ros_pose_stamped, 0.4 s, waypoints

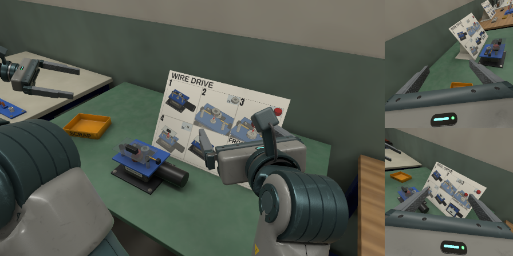R 335 -492 1145, 90 28 -32, 33 -94 9, 128. L 598 90 1073, 40 -87 -30, -91 -35 -21, 128. Base. Camera -72 -476 1445, 79 15 -60, 20 -98 2
right_pose: {position: {x: 0.3354, y: -0.4919, z: 1.1453}, orientation: {x: -0.797, y: -0.160, z: -0.580, w: 0.060}}
right_gripper: {position: 0.1280}
left_pose: {position: {x: 0.5981, y: 0.0902, z: 1.0730}, orientation: {x: 0.626, y: -0.509, z: 0.531, w: 0.261}}
left_gripper: {position: 0.1280}
base: {forward: 0.0000, left: 0.0000, turn_left: 0.000}

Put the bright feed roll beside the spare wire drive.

right_pose: {position: {x: 0.3348, y: -0.4938, z: 1.1447}, orientation: {x: -0.796, y: -0.161, z: -0.581, w: 0.060}}
left_pose: {position: {x: 0.5975, y: 0.0884, z: 1.0734}, orientation: {x: 0.626, y: -0.509, z: 0.530, w: 0.260}}
base: {forward: -0.0135, left: -0.1134, turn_left: 0.000}
